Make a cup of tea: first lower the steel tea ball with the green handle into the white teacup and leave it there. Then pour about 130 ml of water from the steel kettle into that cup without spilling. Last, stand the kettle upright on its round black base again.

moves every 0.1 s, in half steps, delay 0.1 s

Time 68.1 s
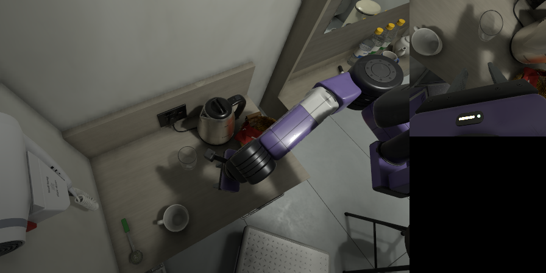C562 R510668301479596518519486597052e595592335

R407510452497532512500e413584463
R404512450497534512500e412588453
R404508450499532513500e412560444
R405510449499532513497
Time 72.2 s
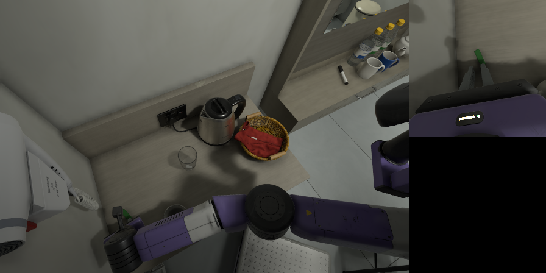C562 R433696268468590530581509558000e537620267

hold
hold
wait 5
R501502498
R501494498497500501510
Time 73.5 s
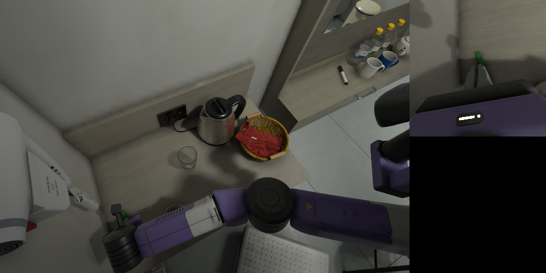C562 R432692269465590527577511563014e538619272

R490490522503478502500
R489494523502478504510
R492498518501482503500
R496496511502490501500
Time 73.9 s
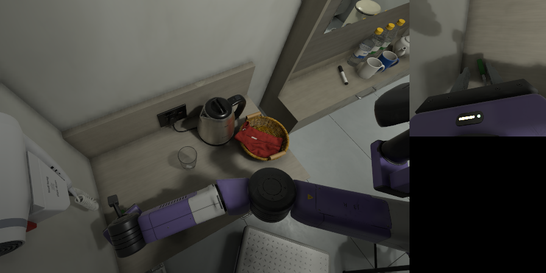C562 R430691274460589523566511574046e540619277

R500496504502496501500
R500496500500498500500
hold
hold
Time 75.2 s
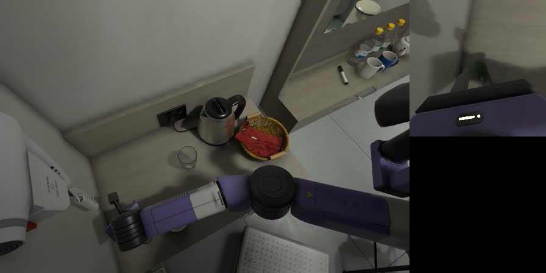C562 R430693275460589522565510576046e540619278

R508518502
R504518500
R503514502
R503508499
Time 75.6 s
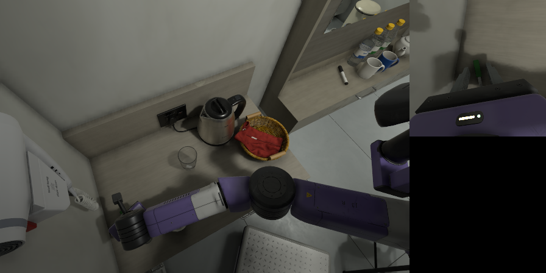C562 R431697275460589523565510575046e541622277

hold
hold
R500496500500500500460
R500496500500500500460
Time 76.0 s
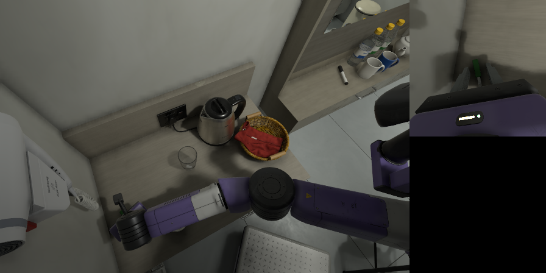C562 R431698275460589523565510575046e540622277

R501496498499500502460
R503498499501500503462
R503498499
hold
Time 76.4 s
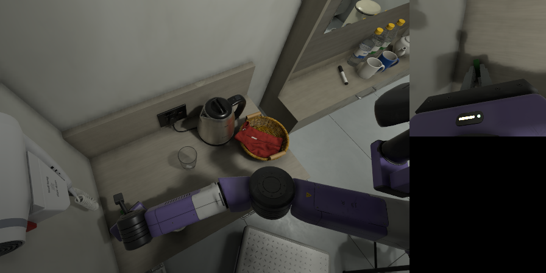C562 R431698275459588523565511575015e541622278

R501498498
hold
R501498498500500500500
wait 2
R502496501
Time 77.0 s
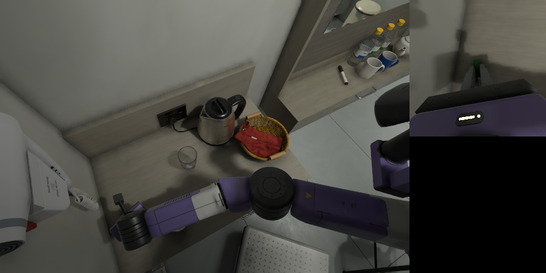C562 R431698275460589523565511575015e541622278

hold
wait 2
R503486499
R503474499502498501500
R504454500504494505500
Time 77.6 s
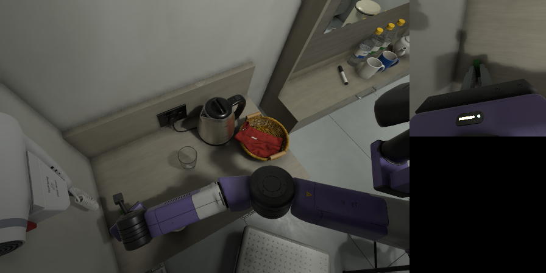C562 R431695275459588523565511575015e541621279

R505440499505488508500
R508434495507482509500
R510436492507476511500
R512442488508472514500
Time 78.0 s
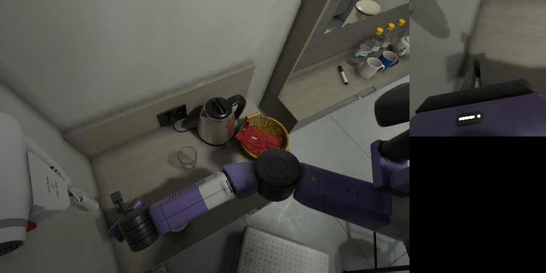C562 R432683274450584521554511584015e546617291

R510448487508468514500
R509458480507466511500
R510470478506464510500
R511482477505464508500
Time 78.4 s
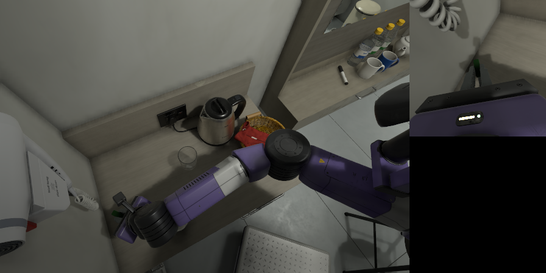C562 R434674271438578512530509595015e552615302

R511488477503464506500
R512490472503462506500
R516492472501464505500
R517492475501466505500
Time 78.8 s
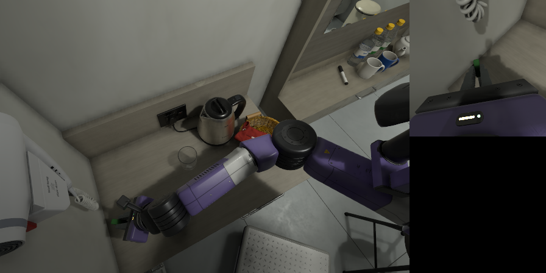C562 R437672265433575496503508600015e557615308

R515492479501470505500
R512494484502478504500
R509494489502486501500
R506496494
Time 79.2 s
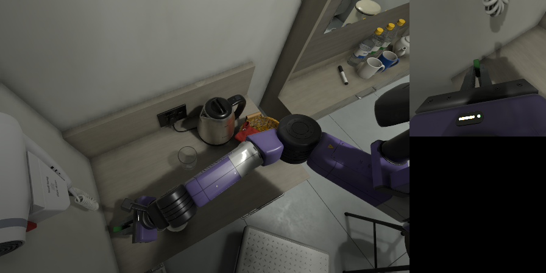C562 R439671262433573486486506599015e560615311

R504496498500498500500
R501498498
hold
hold
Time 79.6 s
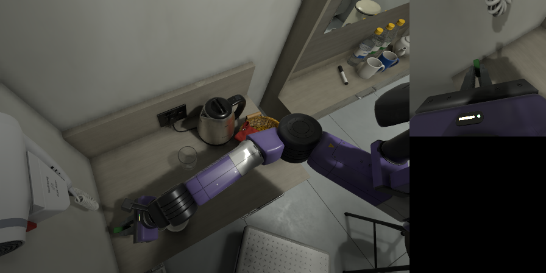C562 R439671262433573485485506599015e561615311

R505496496499496502500
R510496492501490503500
R518496485502480504500
R524494479503472506500
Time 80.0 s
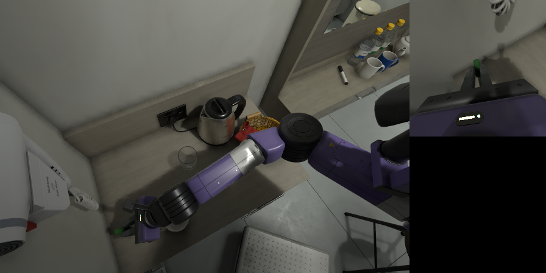C562 R441671260433572480477505597015e562615313

R527492478504468509500
R530492476505464508500
R534492478505464508500
R535492479502466508500
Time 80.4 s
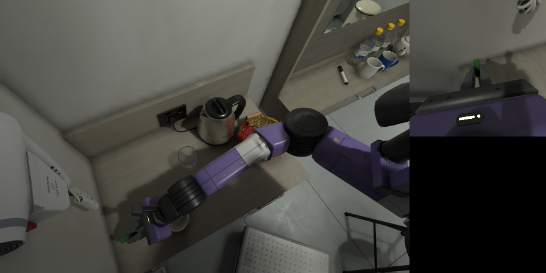C562 R447670255436569466453499588015e567616317

R533488483497468510500
R532484489491472511500
R531476495484480516500
R527470502481486521500
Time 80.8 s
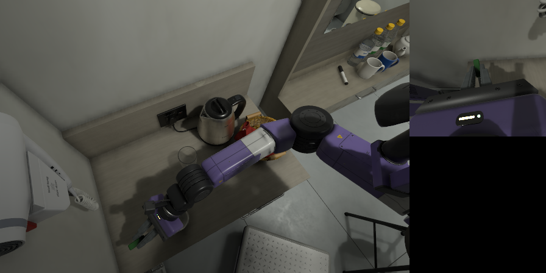C562 R454667253438560450437499577015e575621321

R524466507479492525500
R523464511476494525500
R525466512475494527500
R527470513475494527500
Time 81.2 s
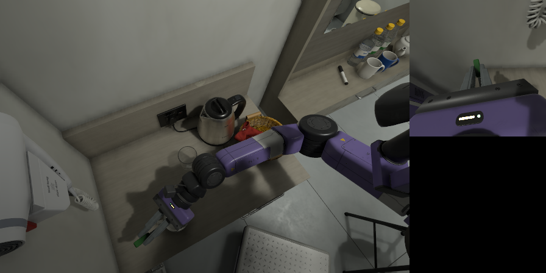C562 R459660256432538438433500574015e588637322

R527478513476496525500
R524490514478496522500
R516510509486498515500
R510530503492498509500
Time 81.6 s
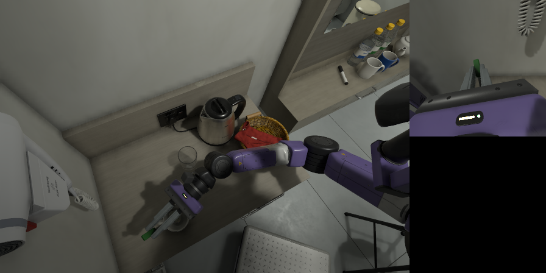C562 R464659259429517432431500572015e597655315

R506544501
R503546499
R502538497
R501528498
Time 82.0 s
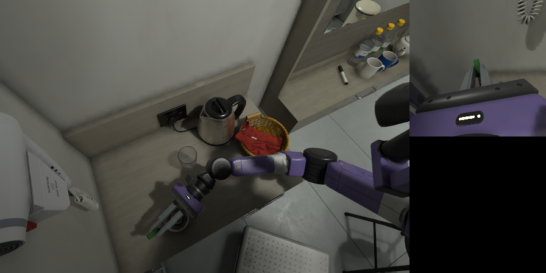C562 R464668259429514431430500572015e598662309

R501518498
R501508498500500500525
R501502498
hold
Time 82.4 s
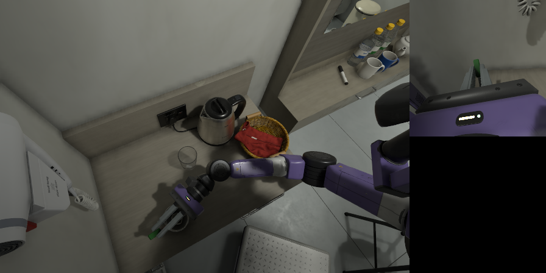C562 R464671259429514431430500572021e598663308

hold
hold
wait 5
R503494499
R503484499e502488501
